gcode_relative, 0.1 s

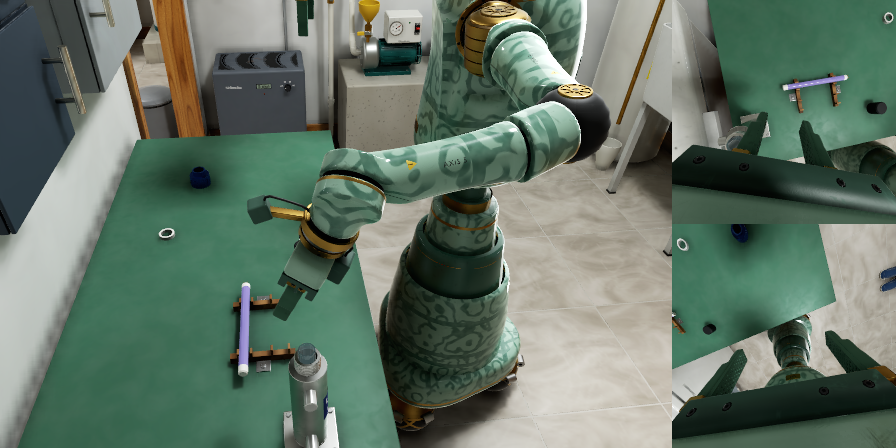R 412 -23 379, 0 0 -100, 0 -100 0, 110. L 362 660 222, 39 -9 -92, -22 -98 0, 46. Base. Camera 269 1161 732, 5 -79 -61, -100 -7 0

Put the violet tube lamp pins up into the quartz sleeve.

T2 G91 G1 X10.9 Y-18.4 Z-7.5 A2.2 B5.5 C-5.1 S42.5
